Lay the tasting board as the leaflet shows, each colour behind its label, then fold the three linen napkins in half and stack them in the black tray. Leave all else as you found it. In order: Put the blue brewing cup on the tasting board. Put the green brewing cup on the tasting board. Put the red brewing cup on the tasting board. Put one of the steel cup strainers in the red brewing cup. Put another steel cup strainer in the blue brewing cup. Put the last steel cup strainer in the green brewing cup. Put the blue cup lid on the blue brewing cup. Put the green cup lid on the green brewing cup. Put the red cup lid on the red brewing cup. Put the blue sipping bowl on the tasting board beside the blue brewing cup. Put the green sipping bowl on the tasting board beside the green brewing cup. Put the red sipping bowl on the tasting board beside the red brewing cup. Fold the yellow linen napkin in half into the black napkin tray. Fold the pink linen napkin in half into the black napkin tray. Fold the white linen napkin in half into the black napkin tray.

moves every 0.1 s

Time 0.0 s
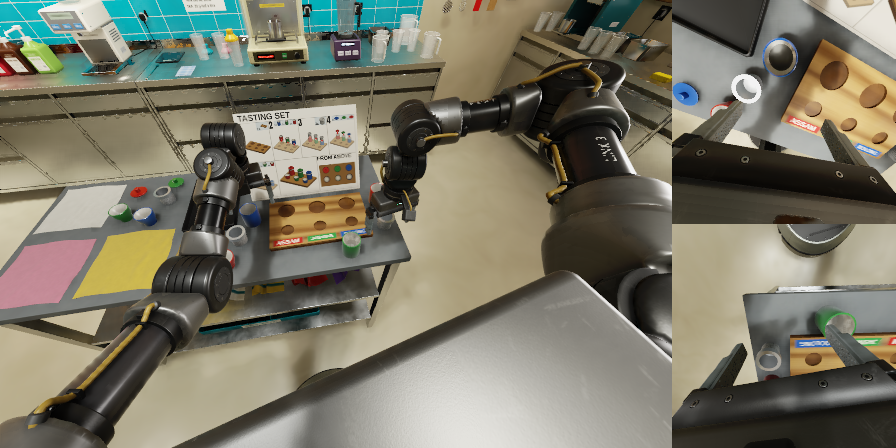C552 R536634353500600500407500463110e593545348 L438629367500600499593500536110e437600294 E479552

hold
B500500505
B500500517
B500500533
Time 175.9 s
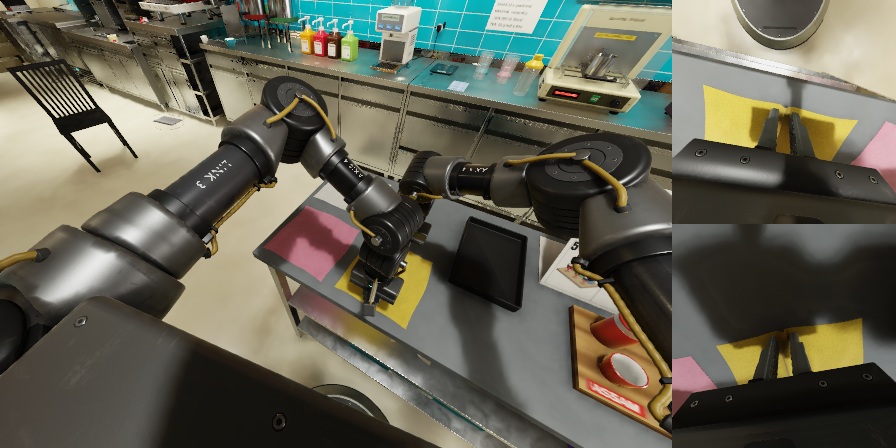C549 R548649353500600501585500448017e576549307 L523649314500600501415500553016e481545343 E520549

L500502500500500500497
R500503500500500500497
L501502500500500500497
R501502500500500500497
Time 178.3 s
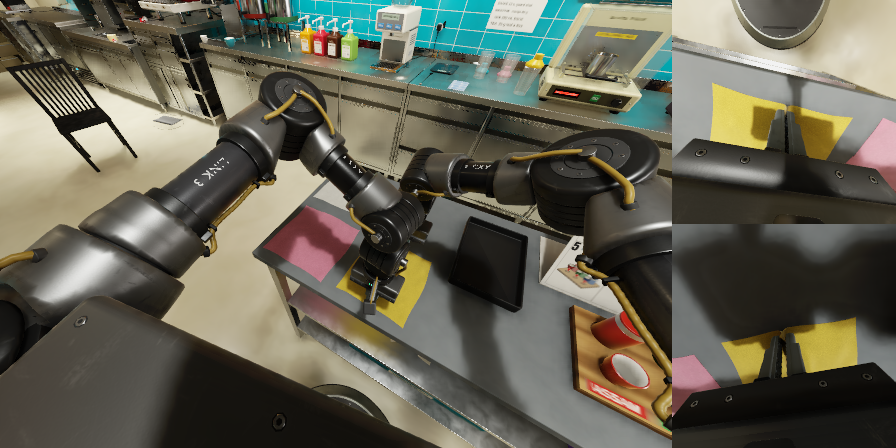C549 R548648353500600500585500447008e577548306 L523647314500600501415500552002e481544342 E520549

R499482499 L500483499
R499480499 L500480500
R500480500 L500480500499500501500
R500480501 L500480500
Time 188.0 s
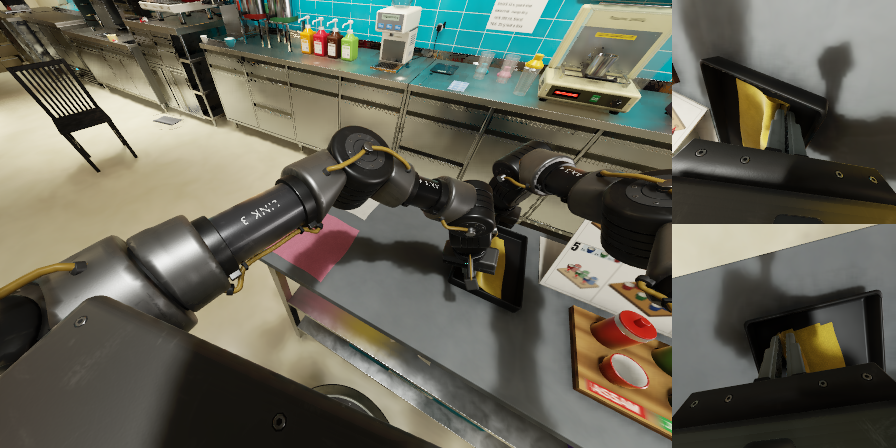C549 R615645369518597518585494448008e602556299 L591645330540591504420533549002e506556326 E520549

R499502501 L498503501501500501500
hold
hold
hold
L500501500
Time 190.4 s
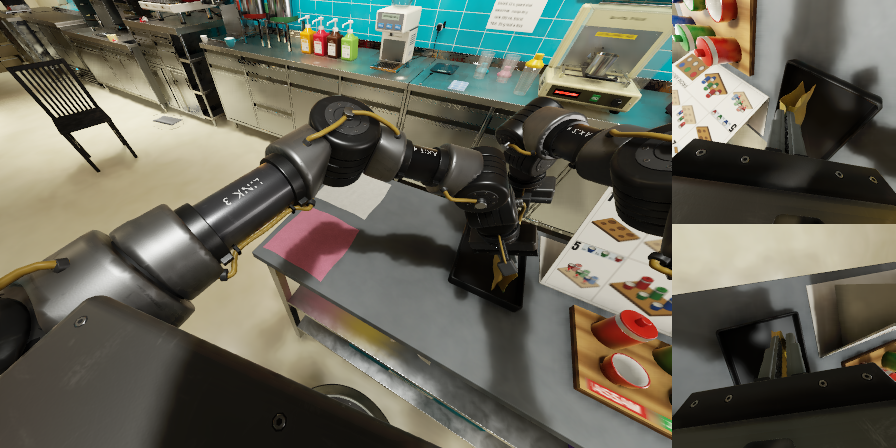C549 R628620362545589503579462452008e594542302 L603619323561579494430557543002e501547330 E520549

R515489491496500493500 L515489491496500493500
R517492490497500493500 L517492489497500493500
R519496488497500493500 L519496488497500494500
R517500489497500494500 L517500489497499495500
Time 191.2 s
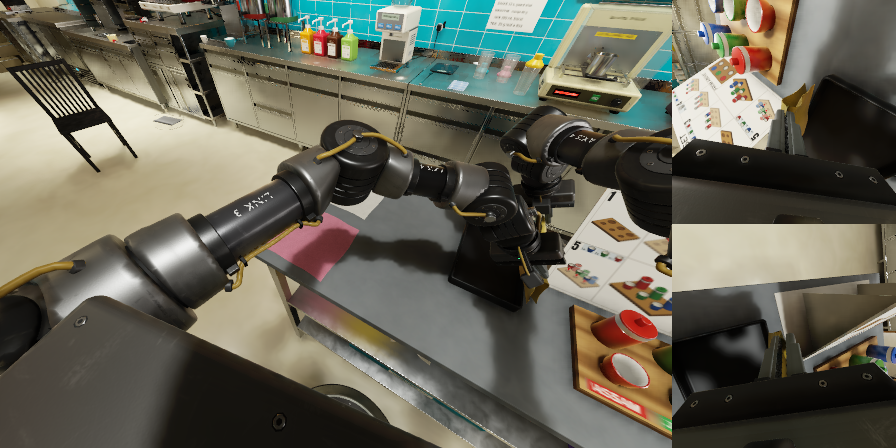C549 R639618355557582497573448455008e597542301 L615618316571570489438569538002e504555327 E520549

R500504500 L499504500
L500502499
R500501500 L500501499
hold
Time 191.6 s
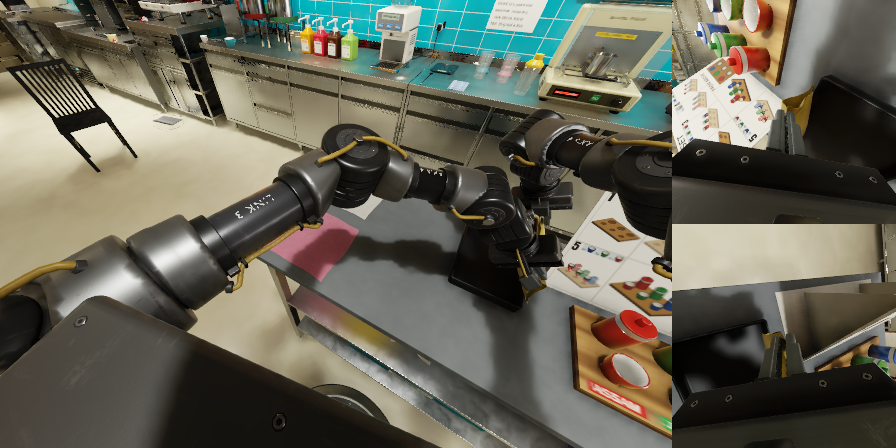C549 R639620355557582497573448455008e597543301 L615620316571570489438569538002e505556327 E520549

hold
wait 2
L500500500
R499499499
hold
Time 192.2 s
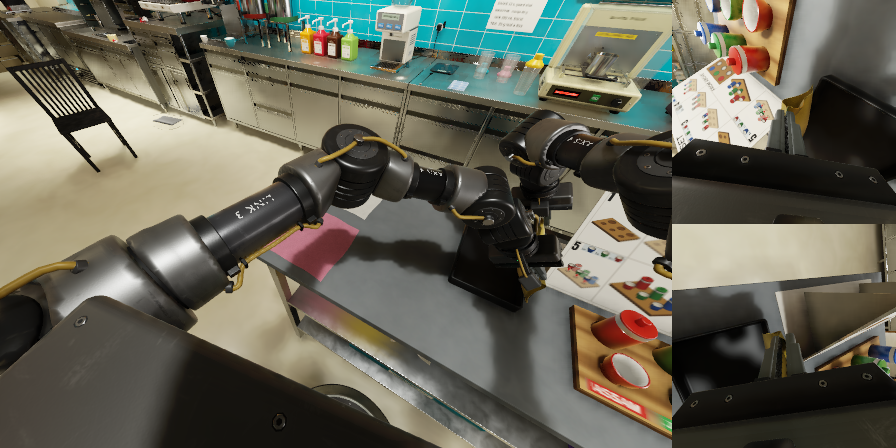C549 R639620355557582497573448455008e597543301 L615620316571570489438569538002e505556327 E520549

hold
hold
R498501502 L497501501
R495503503 L495503503500500501500
R492505504501500501500 L493505504501500502500
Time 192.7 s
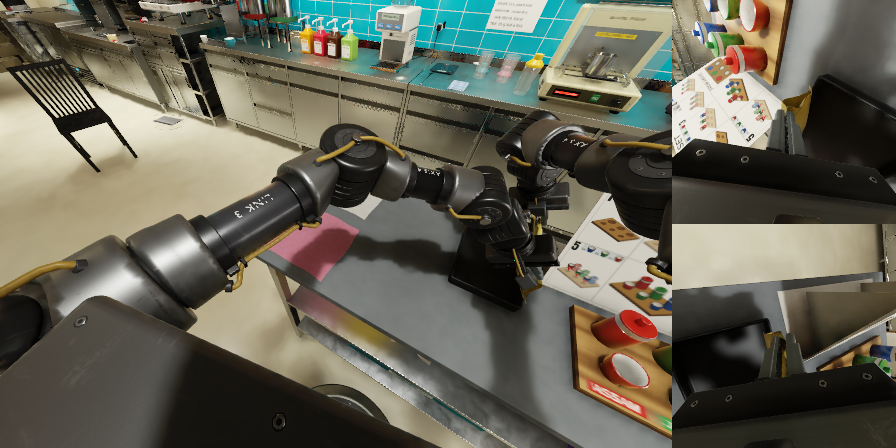C549 R637621356557582497573448455008e596544301 L613621317570571489438568538002e504556327 E520549

R492506505501500502500 L492506505
R491507505501500502500 L491507505501500502500
R490508506501500502500 L490508506501500502500
R490508506501500502500 L490508506502500502500
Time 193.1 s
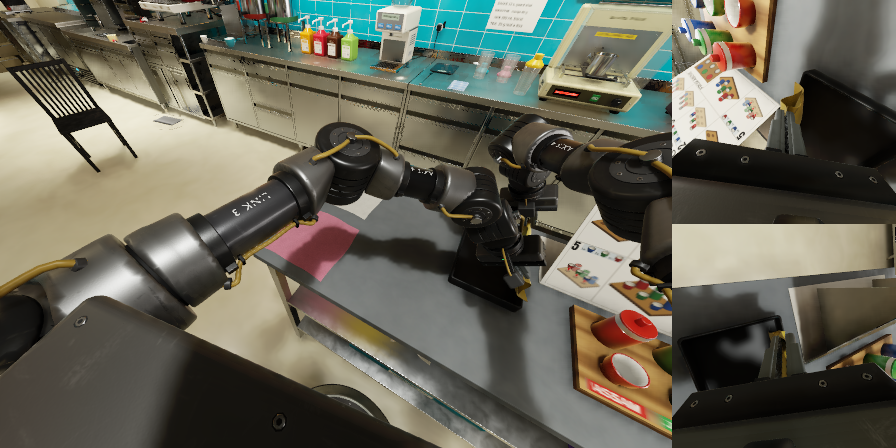C549 R633624358554584498574451454008e593546302 L609624319568573491436565540002e502556329 E520549

R491508506501500502500 L490508506502500503500
R491508506502500503500 L491508505502500503500
R491508505502500503500 L491508505501500503500
R491508505502500503500 L491508505501500504500
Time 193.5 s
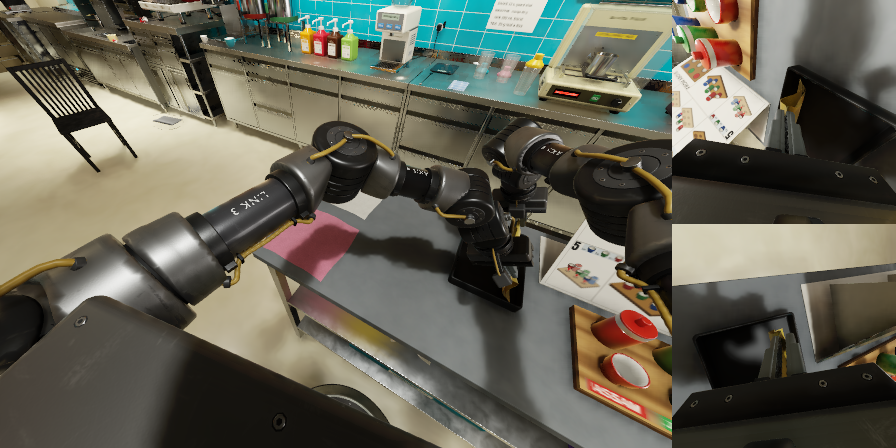C549 R630627361551586500576455453008e591549303 L606627321565576492433562541002e501556330 E520549

R490509506502500504500 L491509506502500504500
R491509506502500504500 L491509506502501504500
R491509505502500504500 L491509505502501504500
R491508505503500504500 L491508505502500504500
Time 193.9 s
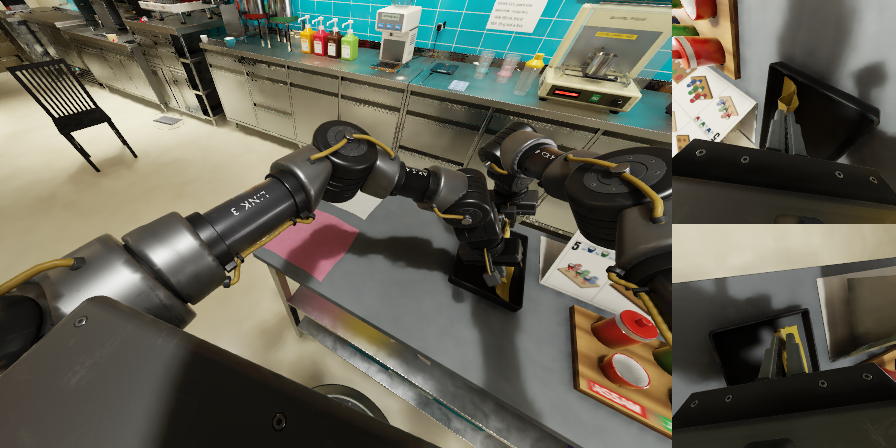C549 R625632363545589503579462451008e590551304 L601632324560580494429556544002e501556330 E520549

R492508505503500504500 L492508505502500504500
R493508504502500504500 L492508505503500504500
R493509505502500505500 L492509504503500504500
R492509505502500505500 L492509504502500504500
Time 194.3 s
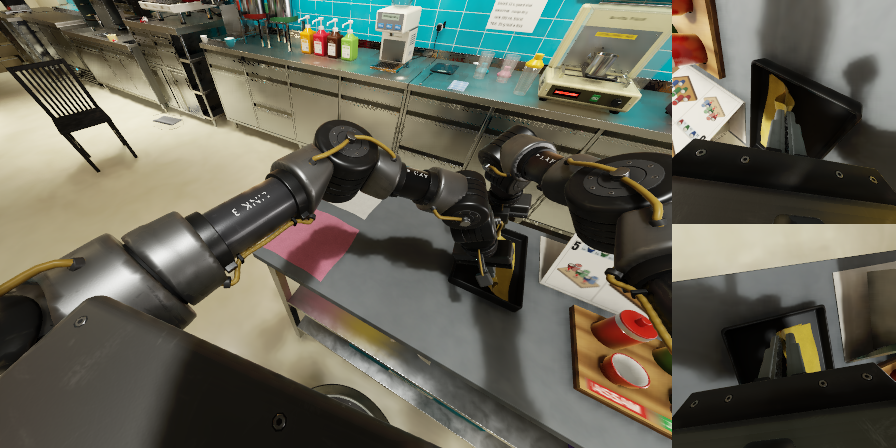C549 R622636365539592506581469450008e591553303 L598636326555584497426550546002e501556330 E520549

R493508504502500504500 L493509504502500505500
R493508505503500504500 L493508504502500505500
R493508504503500505500 L493508504503500505500
R493508504502500505500 L493508504503500504500
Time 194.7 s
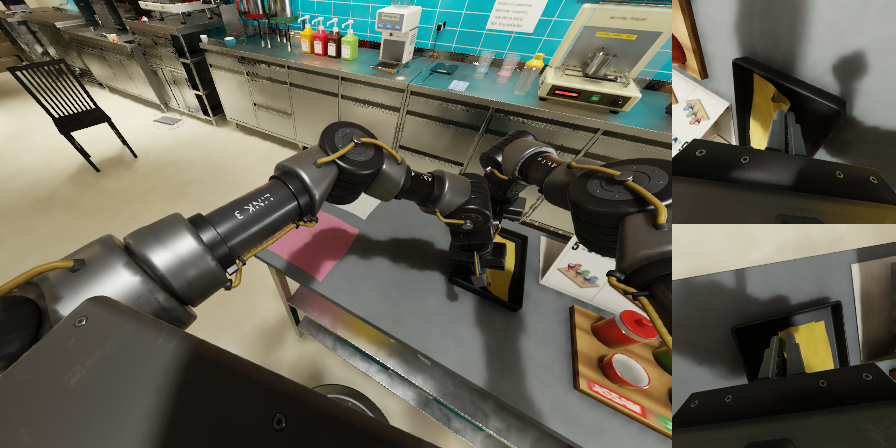C549 R619639367534594509582475449008e592555303 L595639328549587500423544547002e503556329 E520549

R492509504502500504500 L493508504502500504500
R492508504502500504500 L493508505502501504500
R493507505502500504500 L493508505502501504500
R494506504502500503500 L493507503502500504500
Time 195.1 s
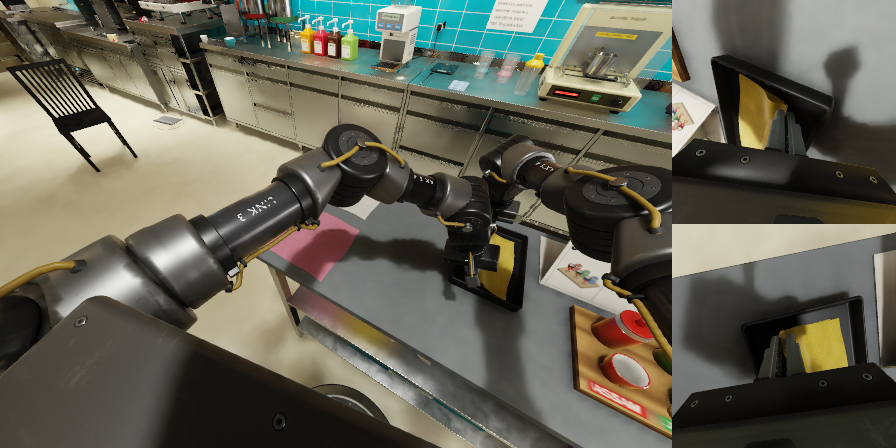C549 R616643369528595512584482448008e593557303 L592643330544590502421537549002e504556327 E520549

R494506503502500503500 L494506502502500504500e503497497
R495504503502500503500 L495504503e502497498
R497503503 L496502502501500502500
R498501502 L497501502
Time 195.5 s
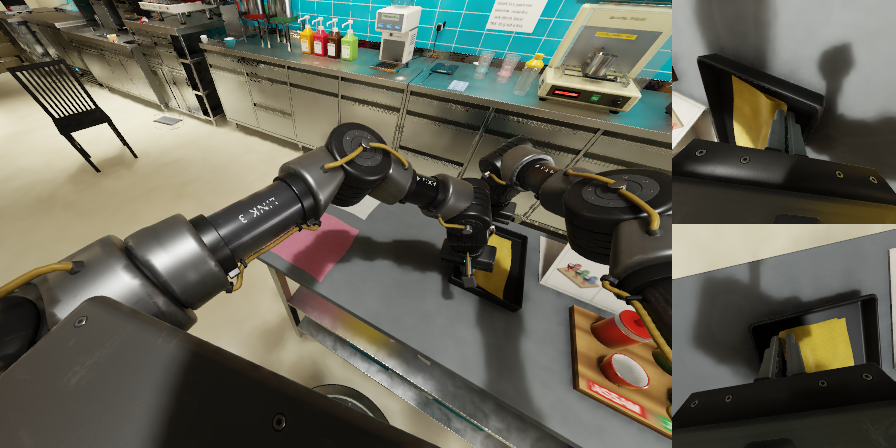C549 R614645371525596514584486448008e593558303 L590645331540591504420533550002e505555327 E520549

hold
hold
hold
hold
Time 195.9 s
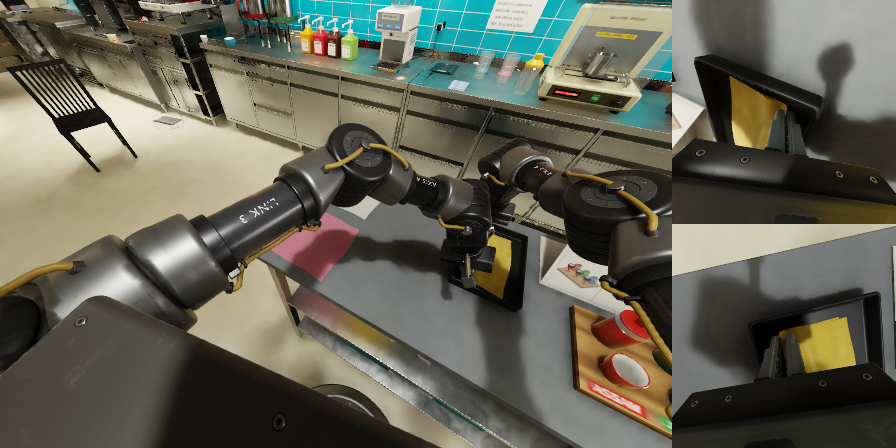C549 R614645370525596514584486448008e593559303 L590645331540591504420533550002e505556327 E520549

R500499500
R500499500500500500516 L500500500500500500522
L500500500
hold
hold
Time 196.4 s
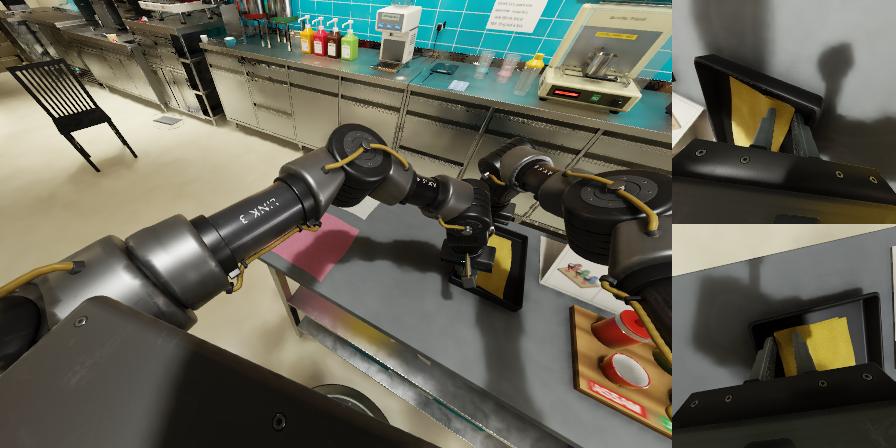C549 R614645370525596514584486448024e593559303 L590645331540591504420533550024e505556326 E520549

hold
hold
R497495501 L497495501
R495490503 L495489503
R493485503 L493484504
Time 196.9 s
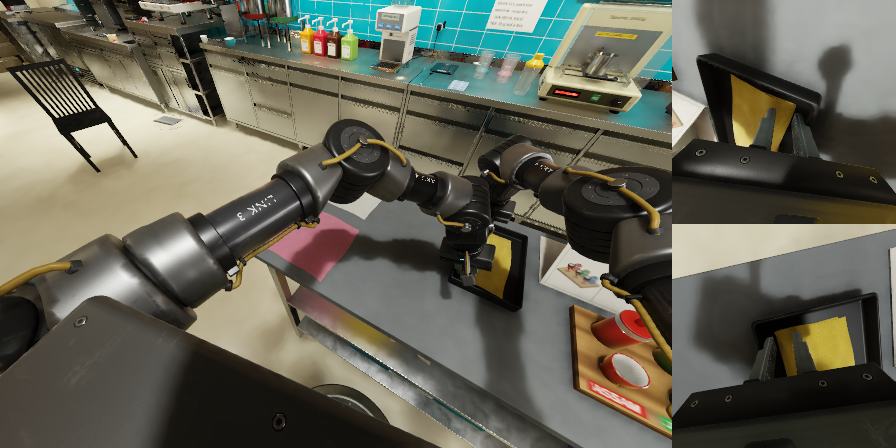C549 R613643371525596514584486448024e592557303 L589643332540592504420533550024e504554328 E520549

R492482503499500501504 L493482502500500501504
R493479502498500501500 L493480501499500503500
R494479501498500501505 L494479502499501503505
R494480501498500501500 L494480502499501503500
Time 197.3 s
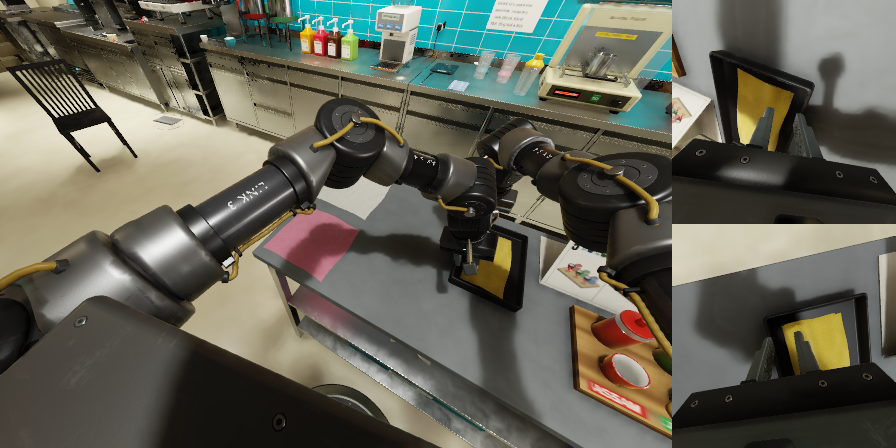C549 R610634372523597512584486448029e588553304 L586634333538593504419531550029e502547329 E520549

R494482502498500501500 L494483501499501503500
R495485501 L495485501
R496490501499501501500 L497489500500500502500
R499494500 L499494500
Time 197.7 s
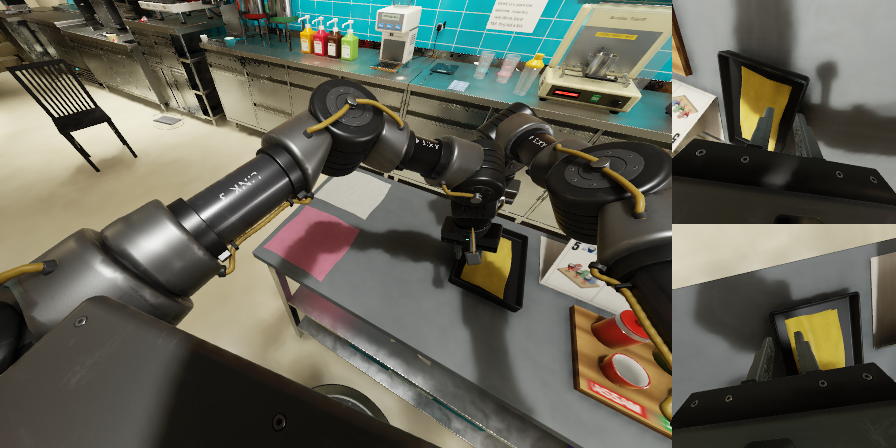C549 R608628373522597510584486448029e583551306 L584628333534594503418529550029e501542329 E520549

R499498500500500500500
hold
hold
L496500502499499500503
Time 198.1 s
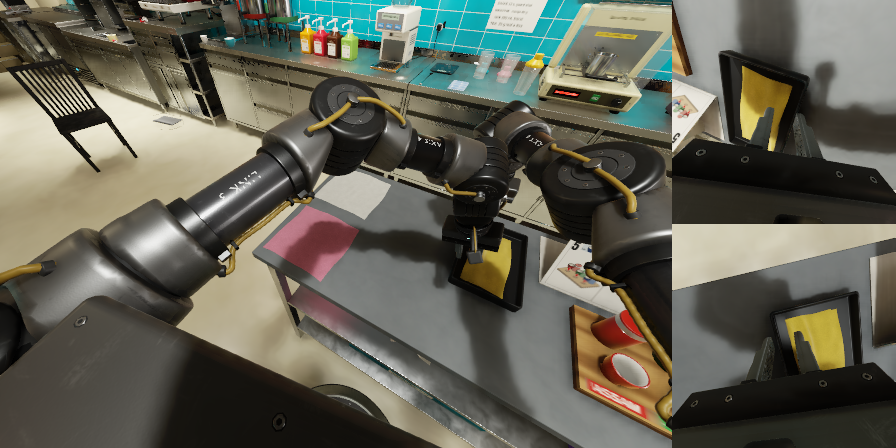C549 R608627373522597510584486448029e582551306 L584627333534594503418528550029e501541329 E520549

L491500503499497501506
L488500504499494501500
L486500505499493502504
L483501506498492502500
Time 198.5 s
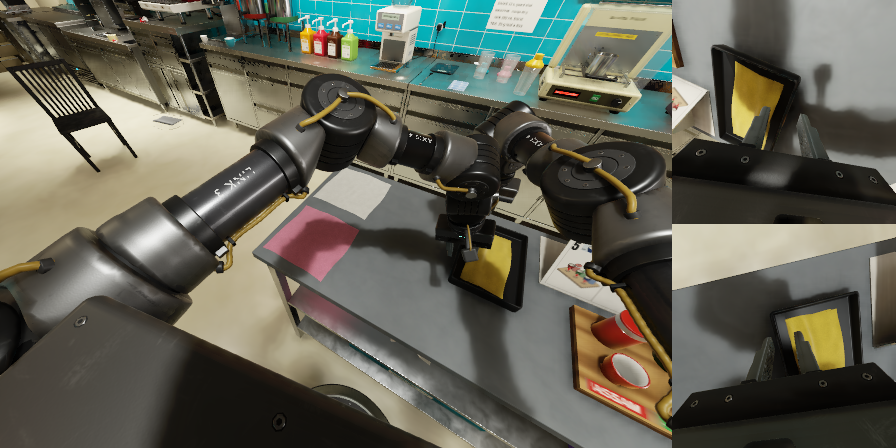C549 R608627373522597510584486448029e582551306 L579627335532595504414528543039e498541331 E520549

L480501507498491502505
L477501508497490503500
L475500509497489504507
L472500509497487504500e483494510
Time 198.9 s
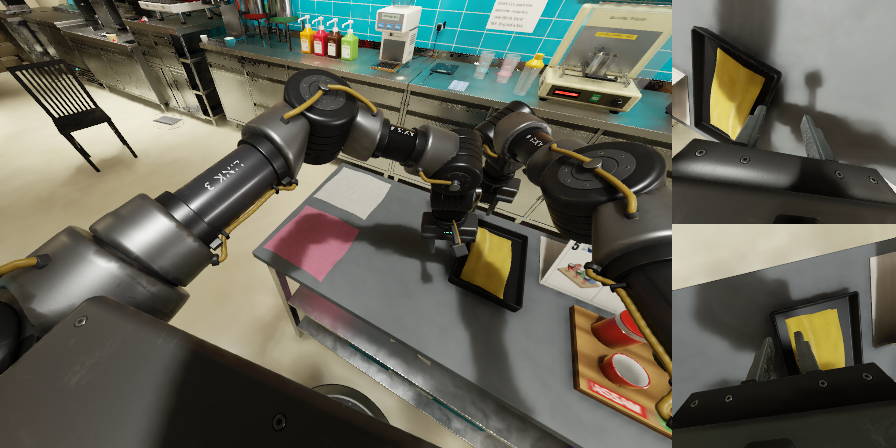C549 R608627373522597510584486448029e583551306 L569628338528596504408525529051e492541336 E520549

L469500510497486504507
L466501511497485504500
L465501512496484504507
L465501513496484505500
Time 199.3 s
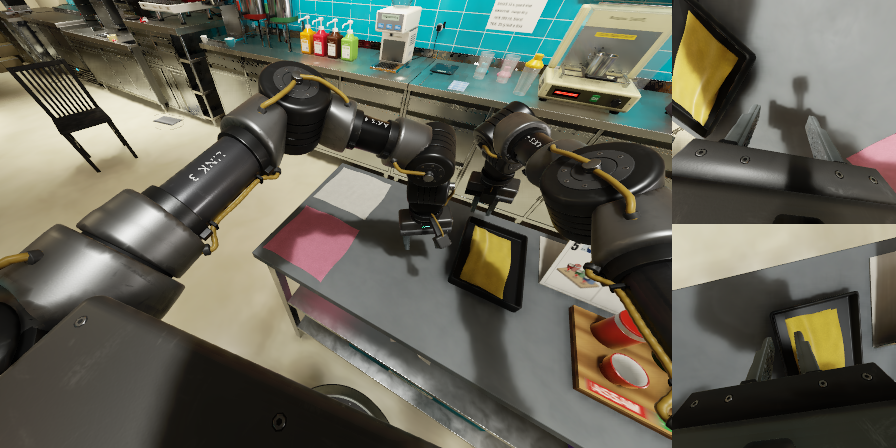C549 R608628373522597510584486448029e582551306 L555628343521598505402521505065e482540341 E520549

L466501511496484505507
L466501510496484505500
L467502509497484504505
L469504507497483503500
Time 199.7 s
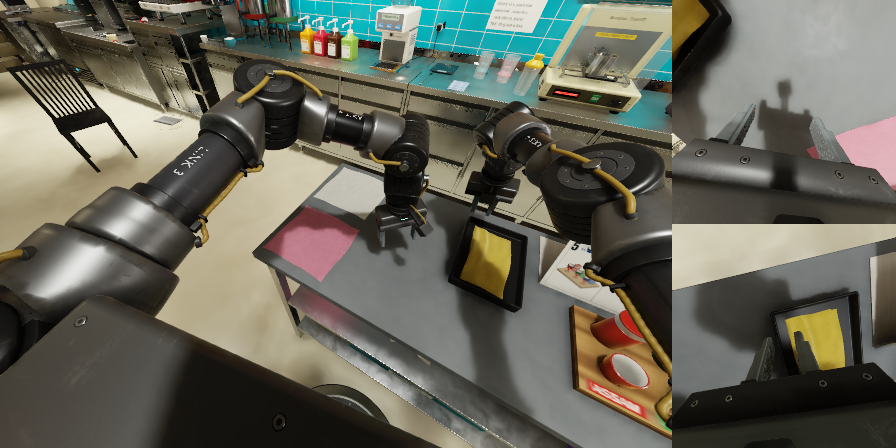C549 R608628373522597510584486448029e582551306 L540629348514599504403515480077e472541346 E520549

L471506504498483503505
L472507503498484503500
L473507502498484503506e483502505
L473507502498483503500
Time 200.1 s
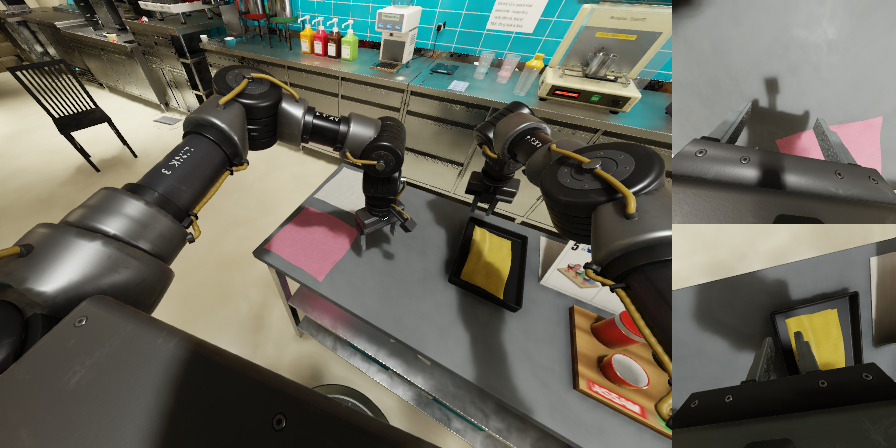C549 R608628373522597510584486448029e582551306 L529631350510599504410511458088e464543348 E520549

L473506503498483503505
L472507503498483503500
L472507503498484503505e483500503
L473507502498484502500e481499503
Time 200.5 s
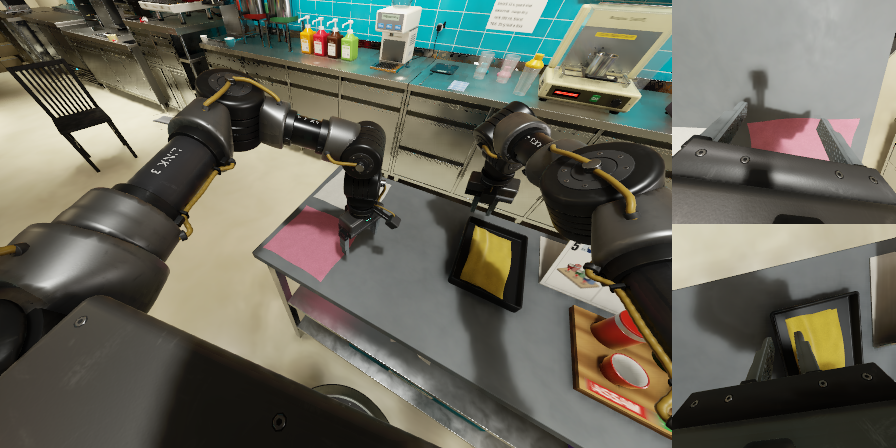C549 R608628373522597510584486448029e582551306 L517635351505600503423506436098e456544350 E520549

L475506502499485502504
L477506502499486503500
L479506502498487502500e487499501
L484509502498490502500
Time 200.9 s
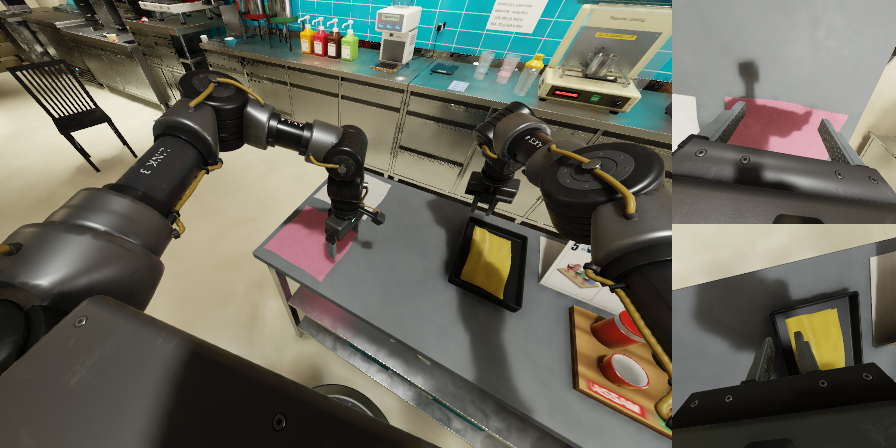C549 R608628373522597510584486448029e583551306 L505638352501600501442501419102e448545351 E520549

L489512501499493501500
L493516500500496501500
L497517500500499500503
L499517499500500500500
